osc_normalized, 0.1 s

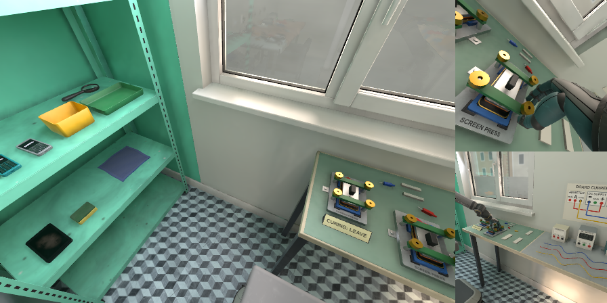R 396 -288 59, -1 0 -100, 97 -24 -1, 30, tips 13 18 104, 18 61 106, 4 61 105. Base. Head 26 45. Camera 12 194 592, 63 31 -71, 44 -90 0

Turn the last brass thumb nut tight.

[0.004, 0.000, 0.002, -0.009, 0.007, 0.315, 0.26, 0.000, 0.000, 0.000, 0.000, 0.000, 0.000, 0.000, 0.000, 0.000, 0.000, 0.000, 0.000, 0.000, 0.000]
